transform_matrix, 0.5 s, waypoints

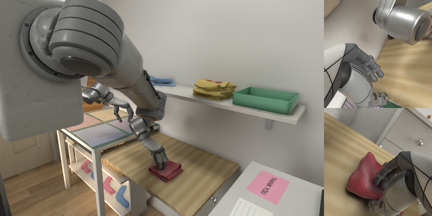R 534 9 747, 6 -21 -98, -5 -98 21, 32, tips 15 28 133, 25 77 135, 7 78 134, -11 76 132. L 532 304 911, 18 0 -98, -75 65 -14, 31, tips 15 -27 134, 25 -74 136, 6 -74 136, -12 -75 132. Base. Camera -69 -563 1299, 70 66 -29, 69 -72 2
right matrix: 0.997 -0.050 0.062 0.534 -0.036 -0.977 -0.211 0.009 0.071 0.208 -0.975 0.747; gripper: 0.032; thumb: 0.015 0.028 0.133; index: 0.025 0.077 0.135; middle: 0.007 0.078 0.134; ring: -0.011 0.076 0.132
left matrix: -0.635 -0.751 0.179 0.532 -0.764 0.645 -0.001 0.304 -0.115 -0.137 -0.984 0.911; gripper: 0.031; thumb: 0.015 -0.027 0.134; index: 0.025 -0.074 0.136; middle: 0.006 -0.074 0.136; ring: -0.012 -0.075 0.132
base: 0.000 0.000 0.000

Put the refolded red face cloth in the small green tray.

right matrix: 0.997 -0.058 0.057 0.533 -0.042 -0.967 -0.253 0.003 0.070 0.250 -0.966 0.746; gripper: 0.000; thumb: 0.016 0.048 0.128; index: 0.024 0.063 0.132; middle: 0.006 0.069 0.133; ring: -0.011 0.069 0.131
left matrix: -0.635 -0.751 0.179 0.533 -0.764 0.645 -0.001 0.305 -0.115 -0.137 -0.984 0.911; thumb: 0.014 -0.027 0.134
